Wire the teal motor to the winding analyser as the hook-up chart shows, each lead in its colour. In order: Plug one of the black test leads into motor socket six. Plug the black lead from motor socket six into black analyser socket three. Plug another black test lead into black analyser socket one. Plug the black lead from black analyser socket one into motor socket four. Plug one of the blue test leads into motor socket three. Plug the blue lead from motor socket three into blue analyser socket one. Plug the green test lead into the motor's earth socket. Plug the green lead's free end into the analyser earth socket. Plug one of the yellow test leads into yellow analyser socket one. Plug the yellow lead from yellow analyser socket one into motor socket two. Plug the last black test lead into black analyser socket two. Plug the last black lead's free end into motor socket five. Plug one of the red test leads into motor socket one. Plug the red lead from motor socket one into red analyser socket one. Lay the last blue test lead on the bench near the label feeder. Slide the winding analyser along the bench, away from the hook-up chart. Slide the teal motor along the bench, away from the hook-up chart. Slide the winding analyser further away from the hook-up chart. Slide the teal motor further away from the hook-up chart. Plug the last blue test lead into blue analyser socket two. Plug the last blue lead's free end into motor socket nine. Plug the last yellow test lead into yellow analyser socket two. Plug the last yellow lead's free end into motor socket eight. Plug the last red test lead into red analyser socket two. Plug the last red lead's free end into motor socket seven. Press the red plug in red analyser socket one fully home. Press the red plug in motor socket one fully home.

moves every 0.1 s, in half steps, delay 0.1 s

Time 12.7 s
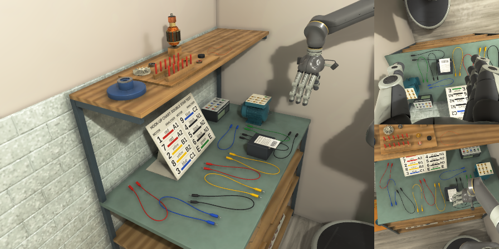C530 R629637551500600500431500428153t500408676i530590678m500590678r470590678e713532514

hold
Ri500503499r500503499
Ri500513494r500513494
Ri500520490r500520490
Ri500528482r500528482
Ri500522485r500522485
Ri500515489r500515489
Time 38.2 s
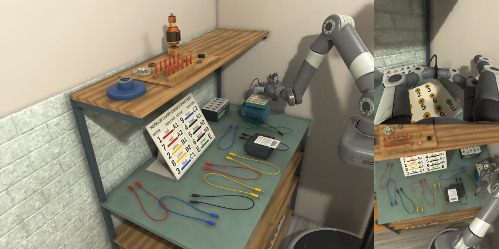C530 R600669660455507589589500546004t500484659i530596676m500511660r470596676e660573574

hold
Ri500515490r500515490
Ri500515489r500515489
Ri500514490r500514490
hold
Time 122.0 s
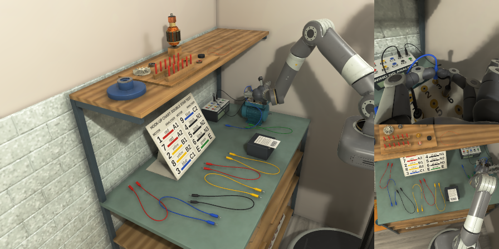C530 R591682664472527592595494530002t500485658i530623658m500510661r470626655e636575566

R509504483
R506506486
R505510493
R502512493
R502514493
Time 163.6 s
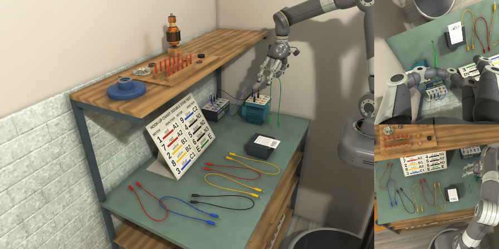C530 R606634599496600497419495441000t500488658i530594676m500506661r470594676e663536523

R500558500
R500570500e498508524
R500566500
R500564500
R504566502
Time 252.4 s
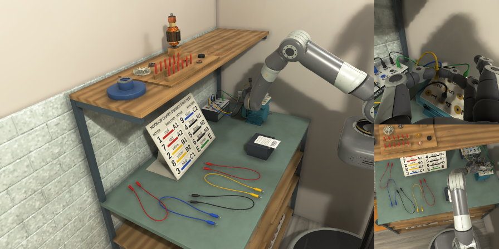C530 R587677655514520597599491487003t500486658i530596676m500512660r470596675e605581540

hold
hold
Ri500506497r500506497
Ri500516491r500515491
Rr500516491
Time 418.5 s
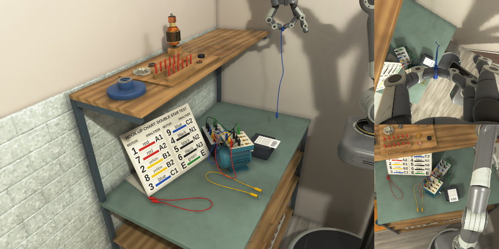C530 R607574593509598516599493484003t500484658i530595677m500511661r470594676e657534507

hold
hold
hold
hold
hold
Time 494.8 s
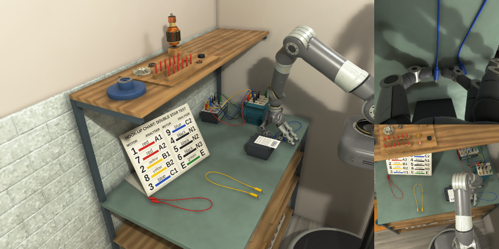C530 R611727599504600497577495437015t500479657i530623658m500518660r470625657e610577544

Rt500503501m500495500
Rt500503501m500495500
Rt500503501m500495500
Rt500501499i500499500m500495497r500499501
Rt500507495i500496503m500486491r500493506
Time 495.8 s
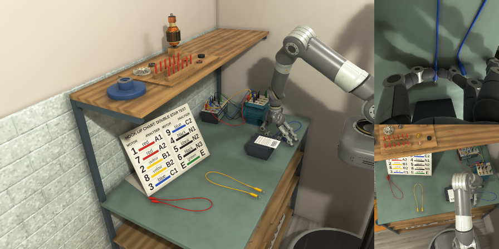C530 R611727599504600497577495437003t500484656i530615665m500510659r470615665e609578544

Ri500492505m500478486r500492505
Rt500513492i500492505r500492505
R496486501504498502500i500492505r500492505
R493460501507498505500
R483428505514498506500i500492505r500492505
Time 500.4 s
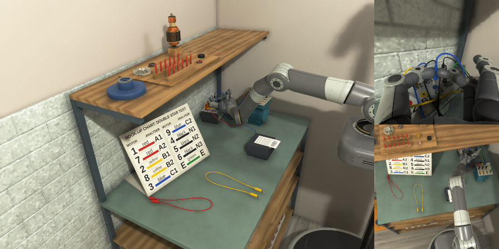C530 R537694671460500592592500540003t500485657i530595676m500510660r470595676e598618553

hold
hold
hold
hold
hold
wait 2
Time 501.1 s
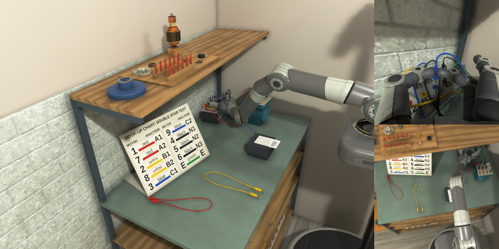C530 R537694671460500592592500540003t500485657i530595676m500510660r470595676e598618553

hold
hold
R501512499
R504524499
R503524503
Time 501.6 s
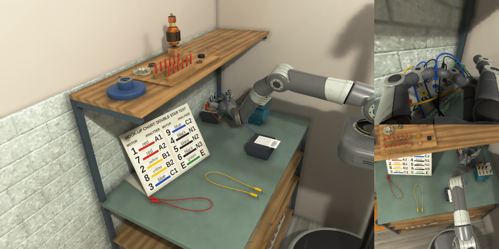C530 R537696670460500592592500540003t500485657i530595676m500510660r470595676e598619553

R498514507
R495508507
R497508506
R500508503
R500510500
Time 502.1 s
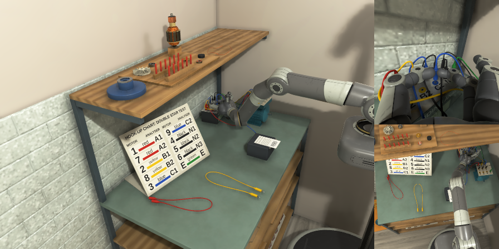C530 R537699672460500592592500540003t500485657i530595676m500510660r470595676e599624554

R500512500
R501514499
R501514499
R501512501
hold
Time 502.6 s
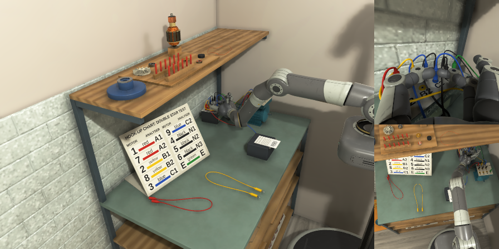C530 R537700671460500592592500540003t500485657i530595676m500510660r470595676e599625554

hold
R500506500t500515491i500503499m500476484r500502499
R500502500t500507496i500514493m500488492r500514492
R500500500t500499499i500521488m500502498r500519489
R500498500t500496501i500516490m500507500r500525483
R500482500t500495500i500516489m500508500r500521485
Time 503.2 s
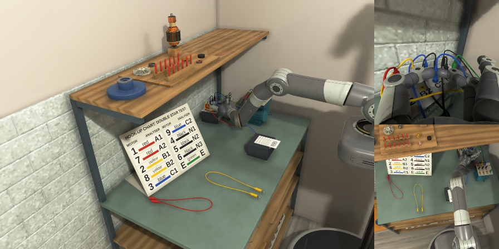C530 R537700671460501592592500540005t500484657i530610668m500512659r470610668e599624554

R501468499t500495501i500512490m500507501r500517485
R500474497t500497501m500502501r500507493
Rt500499500i500503497r500499500
Rt500501500i500503497m500499500r500501499
Rt500501500i500503497
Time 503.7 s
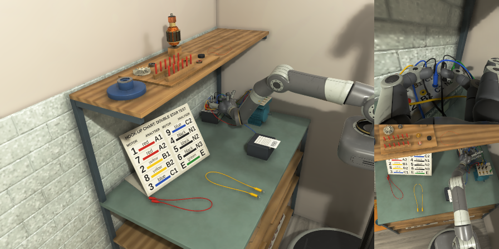C530 R537696671460500592592500540016t500479658i530620661m500518660r470622659e598620553

hold
Ri500503497r500503497
Rt500502500i500506495m500497500r500501499
Rt500505500m500495500
Rm500495500
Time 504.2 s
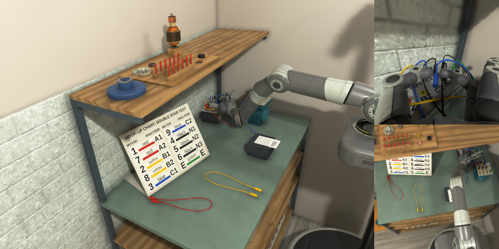C530 R537696671460500592592500540011t500482658i530622660m500516660r470623659e598620554

Rt500504500i500503497m500495500
Rt500504500m500495500
Rm500495500
Rt500504500m500495500
Rt500504500
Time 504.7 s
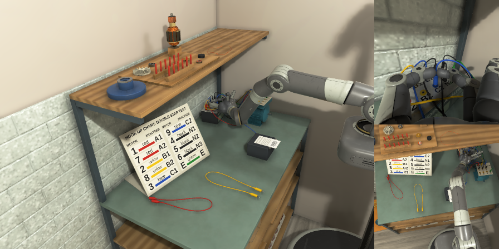C530 R537696671460500592592500540000t500487658i530621660m500509660r470623659e598620554

Rt500501499m500498499
R500506500t500502497i500501499m500494496r500500499
R500512500t500504497i500499500m500492496r500498501
R501520499i500499501m500492495r500498502
R503526497t500505497m500491495
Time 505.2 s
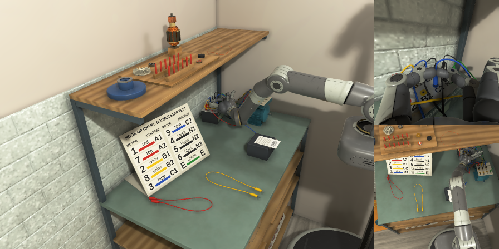C530 R537696671460499592592500540000t500487658i530618663m500508661r470617663e598622554

R503532497t500506497i500501499r500501499
R503536497t500507496m500489494
R504536496i500499501m500488493
R506536495i500497502r500501499
R503530494
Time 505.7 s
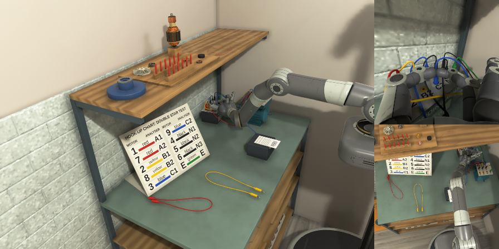C530 R537698671460498592592500540000t500487658i530618663m500508661r470615665e599624554

R500530497t500508495m500486491r500502499
Rt500509495i500496503
R503530503i500495503m500485490r500501499
R506530503
R508528500t500510494i500496502m500483489r500498502
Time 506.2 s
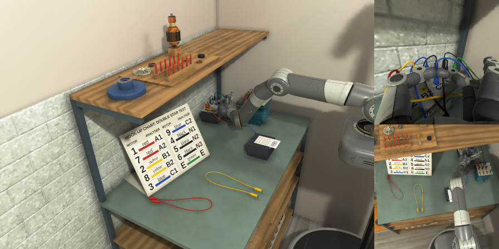C530 R537698671460498591591501540000t500487658i530611667m500509661r470615665e599625554

R507522499i500496502r500496502
R503512497t500511493i500496502m500482488
R503510497i500497502m500481488r500497502
Rt500512493i500497502m500480487r500494504
Rt500512492m500480486r500493504
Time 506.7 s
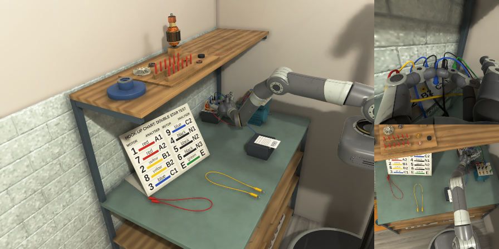C530 R537698671460499592592500540000t500487659i530606670m500508661r470610668e599623554

hold
Rt500514491i500497502m500478485r500496502
R501508499r500497502
R501504499t500510493i500502499m500483488r500502499
R500498500t500500497i500513492m500497494r500512492
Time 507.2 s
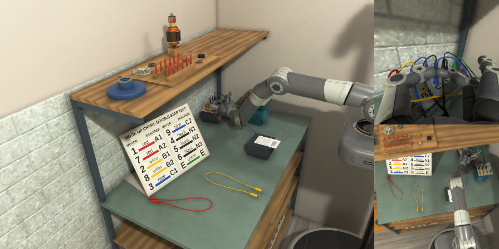C530 R537698671460500592592500540000t500487659i530603672m500508661r470603672e599623554

R500496500t500491500i500518488m500510498r500516489
R500496500t500489501i500517488m500513499r500516489
Rt500489501i500511491m500513501r500511492
R500500500t500495500m500506501r500507494
R503496494
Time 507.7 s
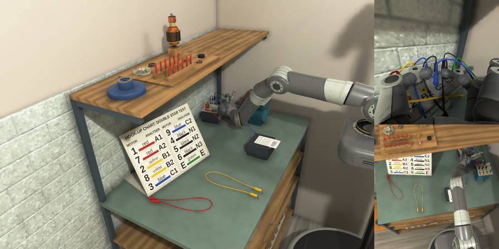C530 R537698671460500592592500540021t500477658i530624658m500521660r470623658e599622554

R508488485
R511478471r500504496
R516470461e488452473
R522462450e490440468
R525454442
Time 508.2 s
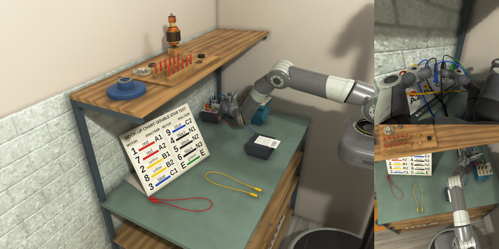C530 R540692663460501591591500540021t500477658i530625657m500521660r470622660e597614550

R526444443
R522440450
R514458468
hold
R501498501
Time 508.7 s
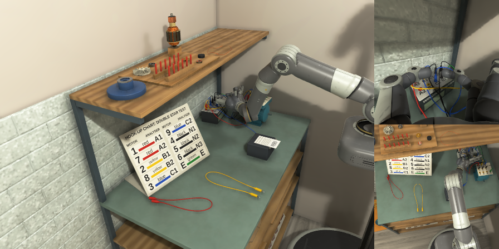C530 R546680651460501592592500540021t500477658i530625657m500521660r470622659e598595542

R500500503
hold
hold
R491490476
R480480448496500498500
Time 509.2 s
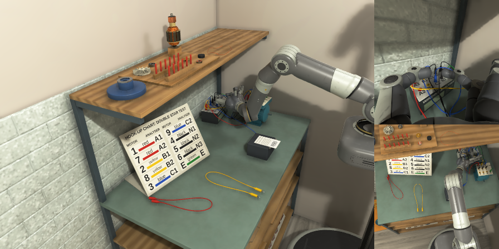C530 R545680651460500592592500540021t500477658i530625657m500521660r470622659e598595542

R474470421486498499500
R476466406476498500500
R491476413463496504500
R507490428451492509500
R525506447449490509500
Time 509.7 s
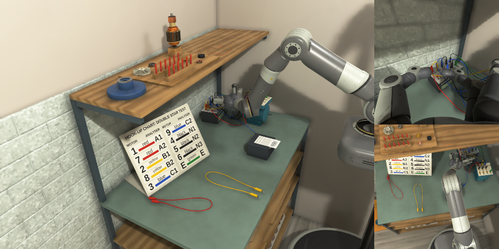C530 R541673627456524587590515542021t500477658i530625657m500521660r470622659e606572531

R538518462447490508500
R545528467447492505500
R551532467449492501500
R555538468452492495500
R559540470452494489500
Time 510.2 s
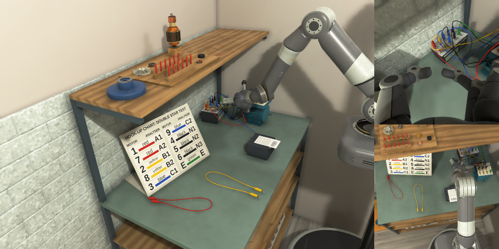C530 R553682616450558564586536535021t500477658i530625657m500521660r470622659e626557538

R559542470454498485500
R558542471456500481500
R558544474458504478500
R558544477461506476500
R555542480463508472500
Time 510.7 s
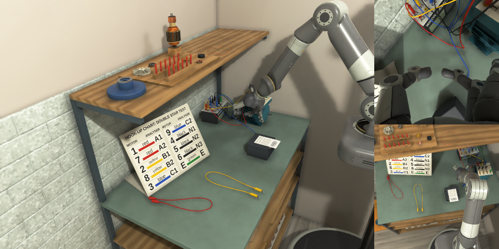C530 R569694608464585537593531520021t500477658i530625657m500521660r470622659e635554542

R553540481464510470500
R552540485466514469500e463524501
R551544488467514467500
R547546492470514468500
R540546496474514469500
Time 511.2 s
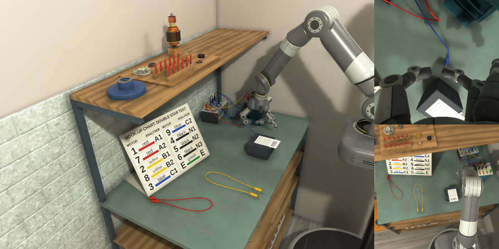C530 R584706603493599511600507502021t500477658i530625657m500521660r470622659e625562543

R527546500480510478500
R517540504485506487500
R508524503493502493500
R503508500
hold
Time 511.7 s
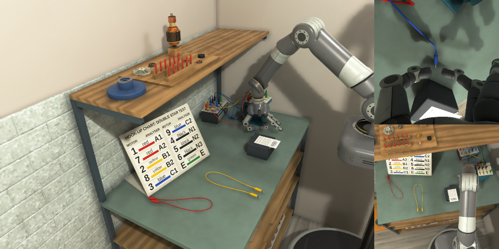C530 R588714603505600500600495496021t500477658i530625657m500521660r470622659e619570548

hold
R502522511500496500500
R502544520500492500500
R501548518500494500500
R500540511500496500500
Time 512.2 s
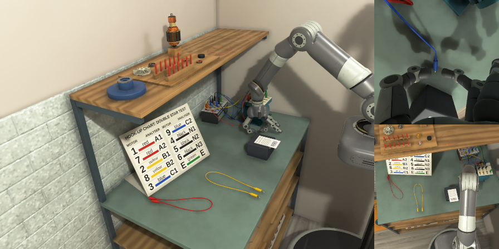C530 R589722606506600500600494500021t500477658i530625657m500521660r470622659e617576552

R501530504
R501524501
R500514500
hold
hold
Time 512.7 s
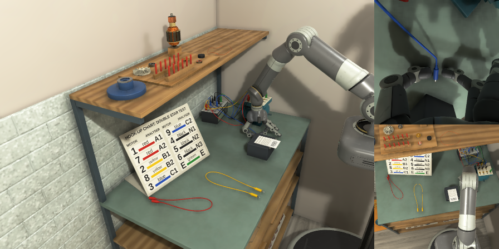C530 R589727606505600500600495501020t500477657i530625657m500521660r470622659e616580554

Rt500504501m500495500r500503497
hold
Rm500495500
Rt500503501m500495500r500503497
Rt500503500m500495500
Rm500495500
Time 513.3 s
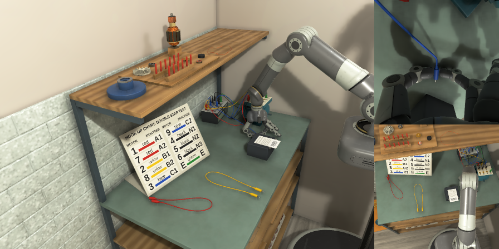C530 R588727606505600500600495501011t500481657i530625657m500515660r470621660e616580554

Rt500503500m500499500
Rt500504498i500497502m500491495r500502498
Rt500510494i500493506m500482488r500499501
Rt500508495i500493506m500483490r500496503
Rt500507496i500492506m500487493r500496503
